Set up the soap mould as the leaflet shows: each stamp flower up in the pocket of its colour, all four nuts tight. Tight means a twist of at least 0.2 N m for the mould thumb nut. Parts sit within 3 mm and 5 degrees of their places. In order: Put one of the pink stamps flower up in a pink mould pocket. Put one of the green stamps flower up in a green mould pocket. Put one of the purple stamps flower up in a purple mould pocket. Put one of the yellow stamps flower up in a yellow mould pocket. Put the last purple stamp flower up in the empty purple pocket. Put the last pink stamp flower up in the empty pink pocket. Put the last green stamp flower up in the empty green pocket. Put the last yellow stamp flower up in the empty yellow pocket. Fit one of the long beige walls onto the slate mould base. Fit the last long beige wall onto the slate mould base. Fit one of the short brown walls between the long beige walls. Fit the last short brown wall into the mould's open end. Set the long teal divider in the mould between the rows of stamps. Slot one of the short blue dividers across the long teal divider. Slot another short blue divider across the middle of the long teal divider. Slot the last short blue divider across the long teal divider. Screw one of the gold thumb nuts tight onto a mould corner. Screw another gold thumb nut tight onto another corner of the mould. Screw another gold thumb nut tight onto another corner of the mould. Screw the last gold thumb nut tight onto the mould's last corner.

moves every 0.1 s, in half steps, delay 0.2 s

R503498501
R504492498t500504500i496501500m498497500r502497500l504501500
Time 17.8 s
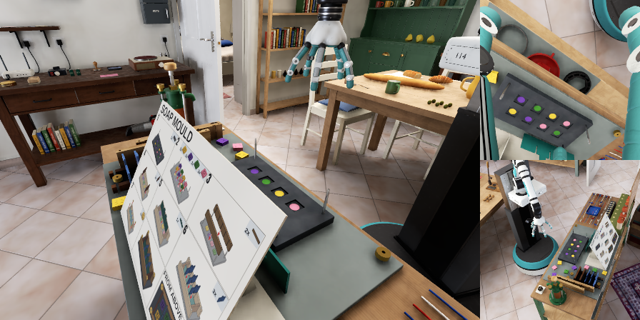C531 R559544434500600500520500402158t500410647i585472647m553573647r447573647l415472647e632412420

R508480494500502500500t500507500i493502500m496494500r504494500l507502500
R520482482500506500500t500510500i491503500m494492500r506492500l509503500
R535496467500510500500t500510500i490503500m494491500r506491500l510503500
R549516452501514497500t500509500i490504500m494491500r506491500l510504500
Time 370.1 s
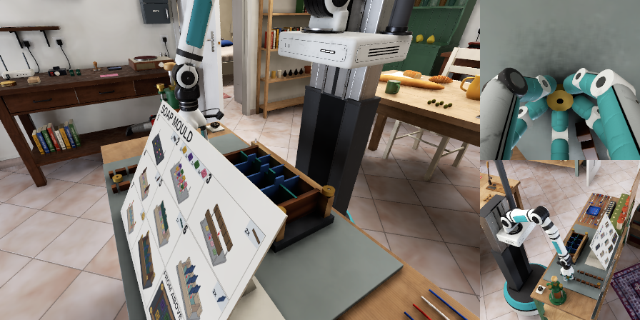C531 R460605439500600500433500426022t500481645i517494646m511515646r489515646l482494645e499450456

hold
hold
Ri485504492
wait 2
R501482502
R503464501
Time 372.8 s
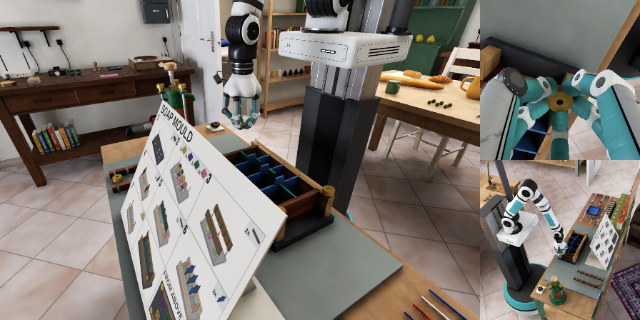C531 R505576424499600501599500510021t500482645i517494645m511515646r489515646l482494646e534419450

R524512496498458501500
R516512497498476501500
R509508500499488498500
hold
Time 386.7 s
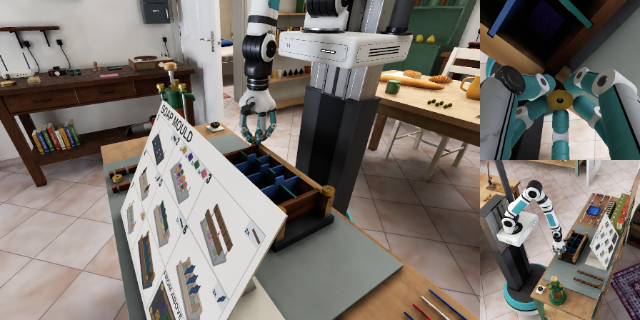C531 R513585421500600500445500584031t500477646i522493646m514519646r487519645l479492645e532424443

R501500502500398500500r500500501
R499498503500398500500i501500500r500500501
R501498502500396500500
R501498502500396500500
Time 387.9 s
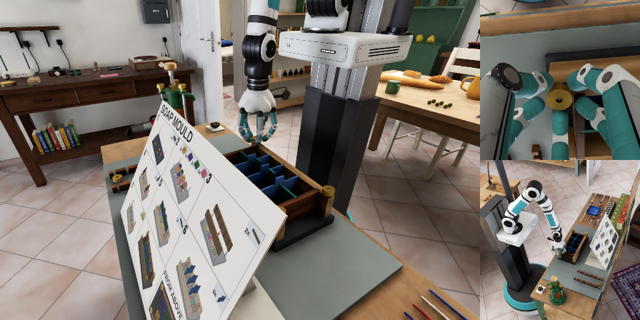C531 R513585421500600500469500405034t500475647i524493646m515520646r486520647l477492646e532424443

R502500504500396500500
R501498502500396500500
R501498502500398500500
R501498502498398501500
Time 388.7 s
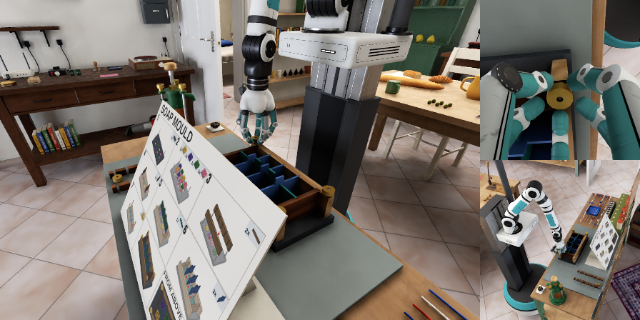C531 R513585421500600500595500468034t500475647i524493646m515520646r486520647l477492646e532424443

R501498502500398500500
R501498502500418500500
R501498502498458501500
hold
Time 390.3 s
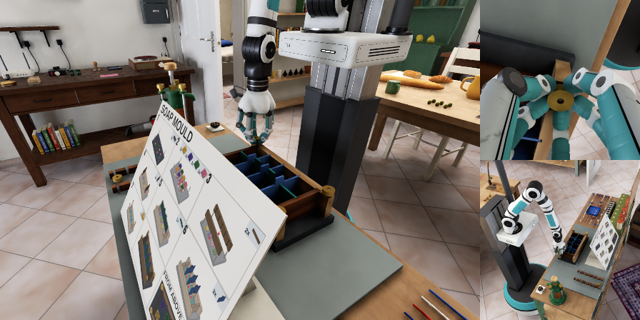C531 R513586421500600500593500464022t500480647i518493646m511515647r490515647l483494646e532425443

R501498502500604500500i484506490l515505491
R501496502500604500500t500513493m491486491
R501496502500604500500l514505492
R501498502498604501500
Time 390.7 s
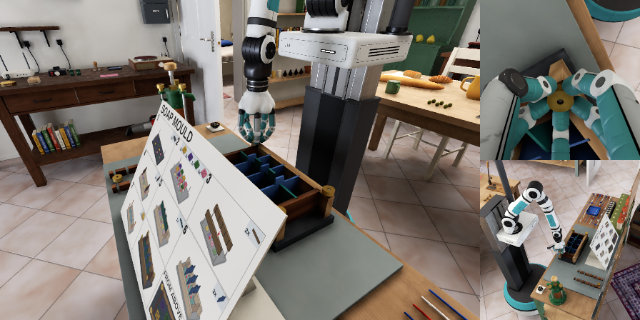C531 R512586421500600500531500405021t500481646i517494646m510515646r490515646l483494645e532425443

R501496502498604501500
R501496502500604500500
R501498502499604498500
R501496502498604501500
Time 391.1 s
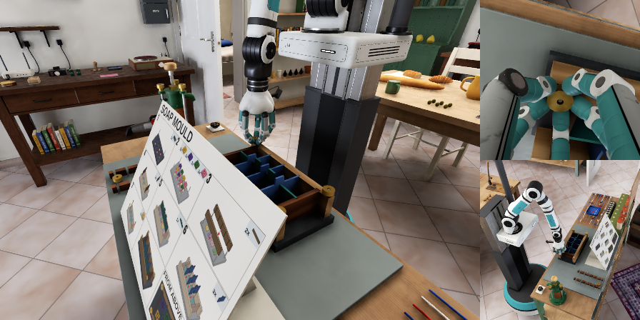C531 R512586421500600500464500407021t500481646i517494646m510515646r490515646l483495645e532425442

R501496502500604500500i484506491m492486491r508484490
R501498502500602500500
R501496502498604501500
R501496502498604501500
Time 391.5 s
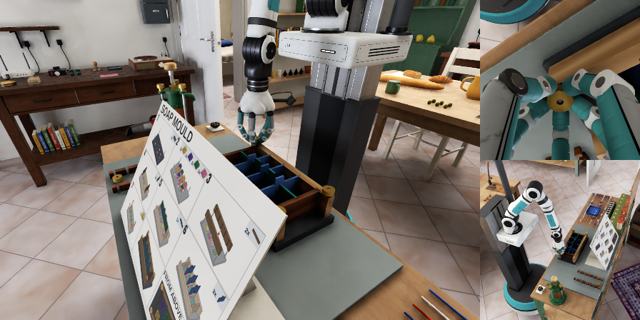C531 R513586421500600500408500460021t500481646i517494646m510515646r490515646l483495646e532425442

R501498502500604500500
R500498500500604500500
R501496502498604501500
R501496502498604501500
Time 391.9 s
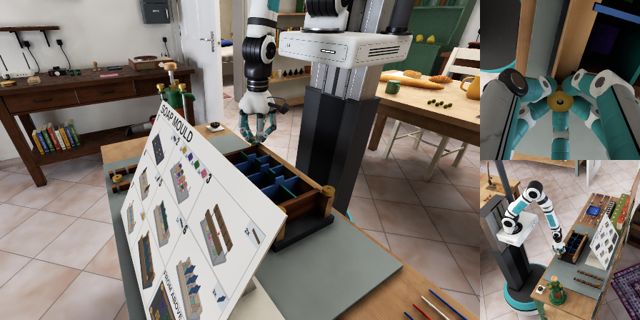C531 R513586421500600501407500536021t500481646i517494646m510515646r490515646l483495646e532425442

R501498502500602500500
R500496500500602500500
R501496502498604501500
R501498502498604501500
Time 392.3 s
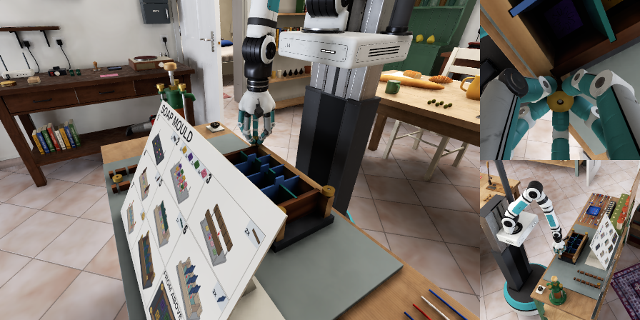C531 R513586421500600500468500595021t500481646i517494646m510515646r490515646l483495646e532425442

R501498502500604500500
R501496502500584500500
R501496502500542500500
R501498502500512500500t500514493m493485491r507483490l514504492
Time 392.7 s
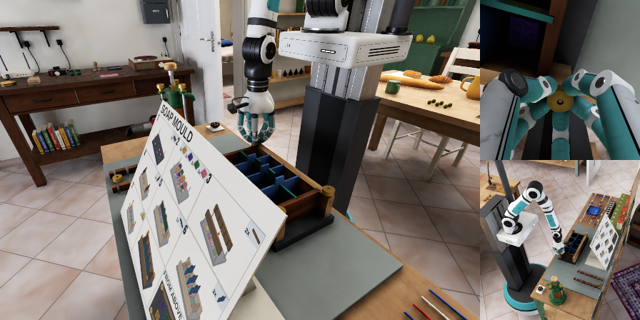C531 R513586421500600500535500594021t500481646i517494646m510515646r490515646l483495645e532425443

hold
hold
R501496502500498500500t500508496i491503495m496491496r504490495l508502496
R501494502500494500500t500501500i499500500m500499500r501499500l501500500
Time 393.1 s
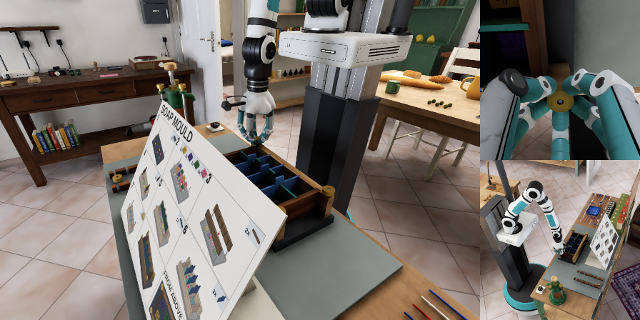C531 R513586421500600500545500589021t500481646i517494646m511515646r490515646l483494645e532425442

R501494502500482500500t500499500i501500500m500501500r500501500l499500500
R501494502500468500500
R501494502500438500500t500499499i500499499m501500499r500500499l499500499
R499496503498410501500i500499499r500501499
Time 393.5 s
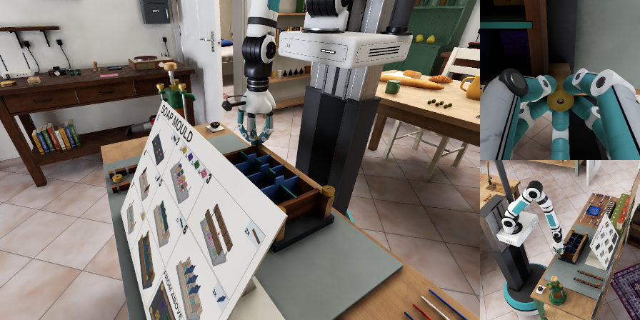C531 R513585421500600500536500593024t500480647i519494647m511517647r489516647l482494646e532425443

R499498503500398500500t500496500i503498500m503502499r498503500l496499500
R501498502500394500500i503498499r498503499
R501500502500394500500i503499500m501502500r498503499
R502500504500396500500m501501500r498502500
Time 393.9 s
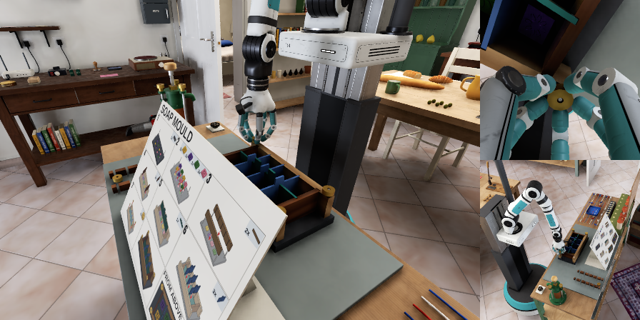C531 R513585421500600500460500592030t500477647i521492646m513519646r487518646l479493646e532425443

R502498504500396500500t500499500
R502498504500394500500i501500501m501501501l499500501
R499498503500394500500
R499498503500394500500
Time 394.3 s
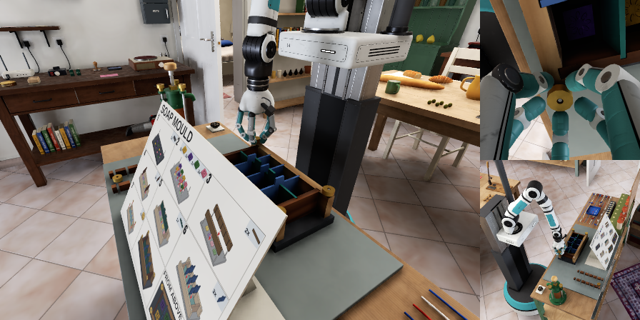C531 R513585421500600500407500536033t500476647i523492646m514520646r486520646l478492646e532425443

R501498502500396500500
R502498504500396500500
R501498502500394500500
R501498502500394500500
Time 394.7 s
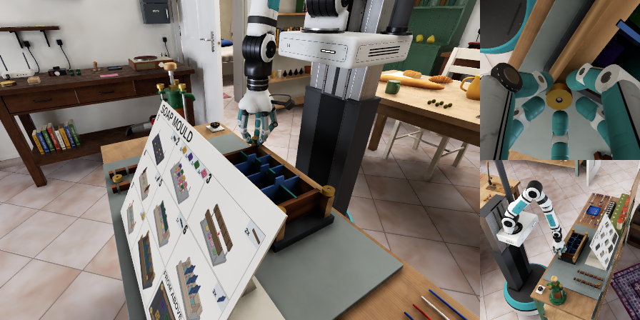C531 R513585421500600500405500468034t500475647i523492647m515520647r486520646l477492647e532425443

R501500502500394500500
R502500504500396500500
R501498502500396500500
R501498502500394500500
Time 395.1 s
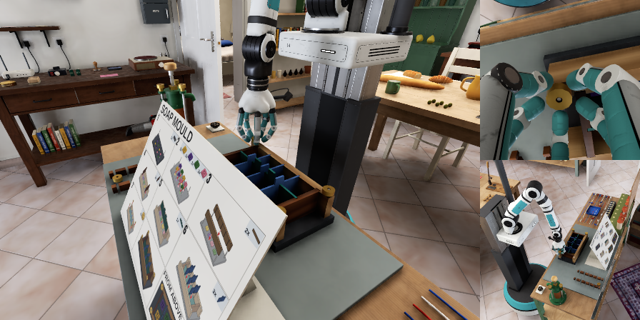C531 R513585421500600500458500409034t500475647i523492647m515520647r486520646l477492647e532425443

R501498502500394500500
R499498503500394500500
R499498503500394500500
R502498504498396501500
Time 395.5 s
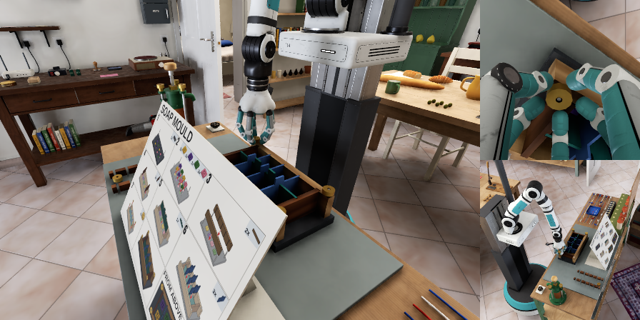C531 R513585421500600500535500406034t500475647i523492647m515520647r486520646l477492647e532425443

R502498504498396501500
R501498502501396502500
R501498502501394502500
R501498502500394500500
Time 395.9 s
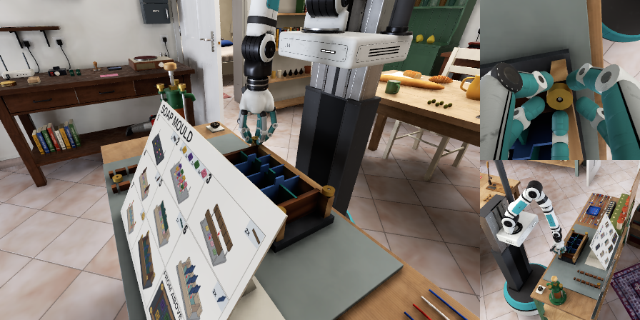C531 R513585421500600500592500460034t500475647i523492647m515520647r486520646l477492647e532425443

R499498503500422500500
R499498503500466500500
hold
hold
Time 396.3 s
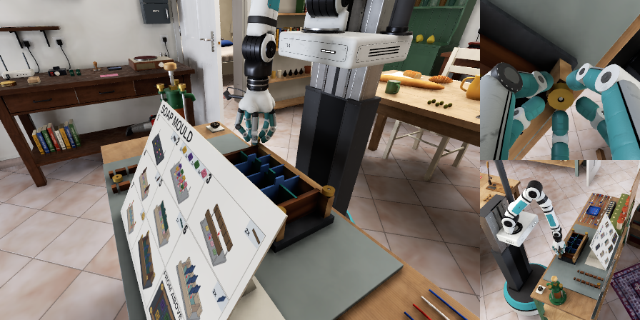C531 R512585421500600500597500523034t500475647i523492647m515520647r486520646l477492647e532425443

R502500504t500502500i498501500m499498500r501499500l503501500
R502502504500506500500t500505500i495502500m497495500r502496500l506502500
R501502502500514500500
R501500502498526501500t500505500i495502500m497495500r503496500l506502500
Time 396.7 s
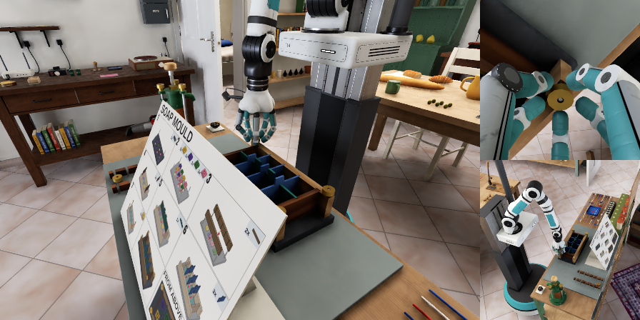C531 R513585421500600500597500522031t500477647i522492647m514519647r486519646l479493647e532425443

R501500502498556501500t500505500i495502500m496495500r503496500
R501500502500588500500t500501500i499501499m499499499r503496500l502501499
R501500502499602498500t500502499i496502498m497497498r502498499l505501498
R501500502499606498500t500507496i489505494m493491494r505492495l512503494
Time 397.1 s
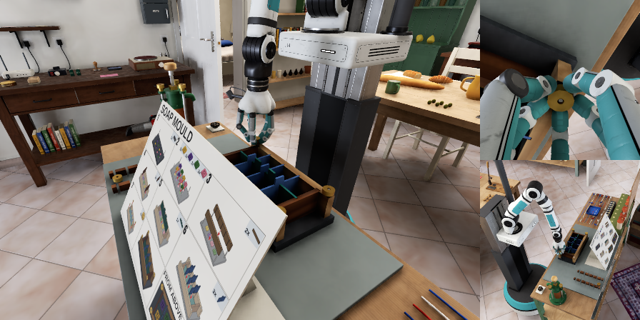C531 R512586421500600500596500472023t500481647i519493647m512516648r489516647l482495648e532425443

R502500504500606500500t500512493i483507490m488486490r509488491l518505490
R503498503500606500500t500514492i481508488m487484488r510486489l520505488
R503498501500606500500t500513493i482508489m488485489
R501498502500606500500
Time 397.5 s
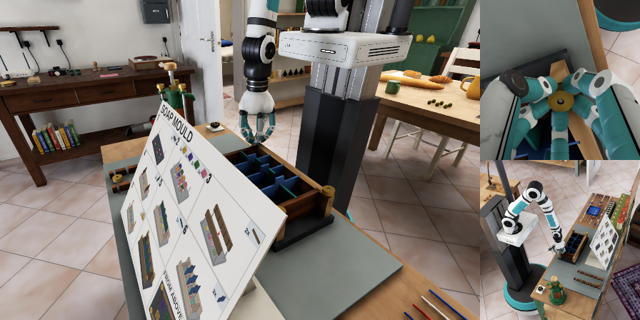C531 R512586421500600500555500416020t500482646i517492646m511514646r489514646l483495647e532425443

R503498501500604500500r510488491
R503498501500604500500
R501496502499606498500
R501496502497606499500
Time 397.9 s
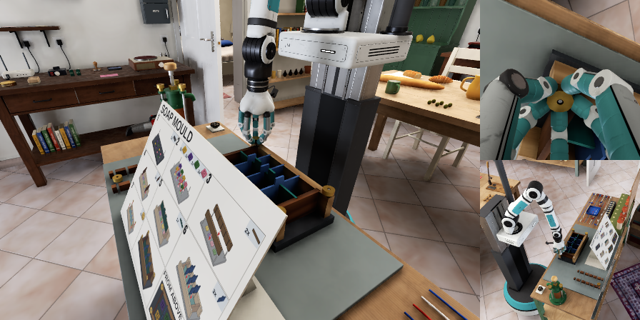C531 R512586421500600500479500402020t500482646i517493646m511514646r489514646l483495647e532425442

R503498501498606501500
R502498499500604500500
R500496500500604500500r511487491l520503489
R500496500500606500500
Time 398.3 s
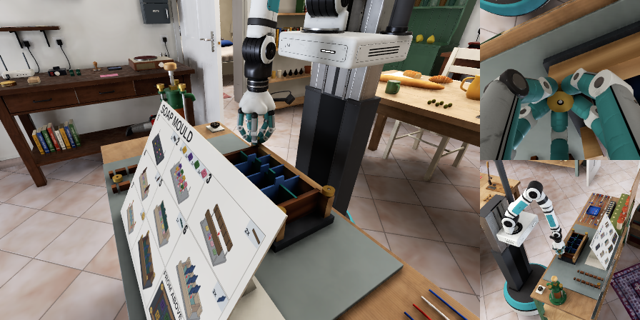C531 R513586421500600500415500447020t500483646i517493646m511515646r489515646l483496647e532425442

R500498500498606501500
R500498500498606501500
R500496500498606501500i484509490l520503488
R500496500500606500500
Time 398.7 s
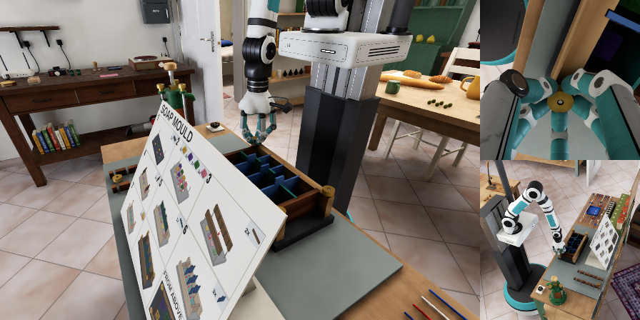C531 R513586421500600500406500534020t500483646i517493646m511514646r489515646l483496647e532425442

R500496500500604500500
R500496500498606501500t500511494i484511490l521500489
R498496501498606501500i485513490m485487490r507484491l521497489
R498496501498606501500i485514490m483489490r505483491l522493489
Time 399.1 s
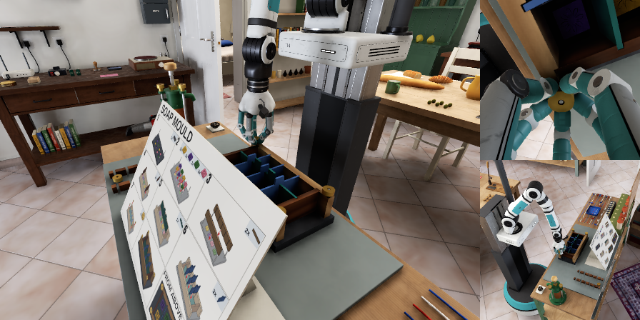C531 R513586421500600500458500591021t500483646i516490646m515512646r493517645l483500646e532425442

R498496501500604500500i485516490m481490490r502482492l522491489
R499496503500572500500i486516489m479492489r500481491
R502498504500530500500i489515491m478494489r499478490l522497488
Ri490516491m477496490r497477490
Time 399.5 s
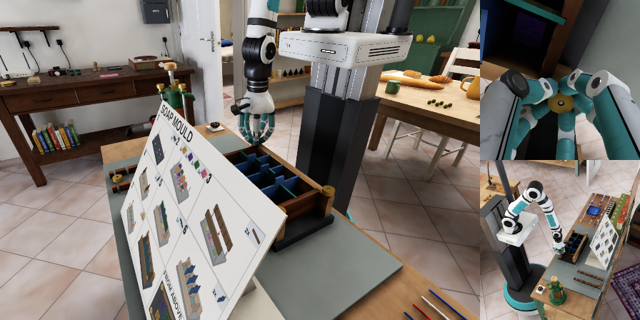C531 R512586421500600500517500599020t500484645i514491645m516508646r496519646l483496647e532425442

hold
Rt500509495i492514493m482494491r501481491l520497489
Rt500504498i496505497m491498497r499491497l509499496
Rt500499500i500499500m500501500r500501500l500500501
Rm500501500l499500500
Rt500499500i501500500m500501500r499500500l499499500
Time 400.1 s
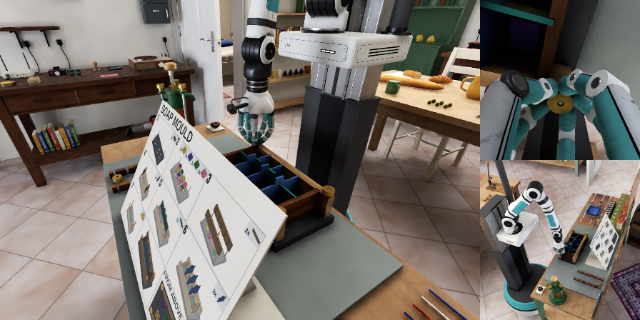C531 R512586421500600500518500598023t500483646i514490646m518509646r497521646l481496648e532425442

Rt500499500m499501500r498500500
Rt500498500i502501500m500503500r497501500l498498500
Rt500494500i507501500m500507500r494503500l495497500
Rt500494500i509502500m499510500r492501500l495497499
Ri508503500m497510500r493499500l497498499
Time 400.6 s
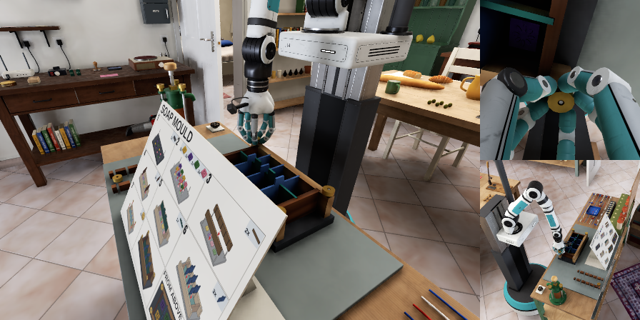C531 R513586421500600500518500598029t500478646i518490646m519513646r492522646l478494647e532425442

Ri504502501m497506501r495498501
Rm498502501
Rt500500501
Rr499499500
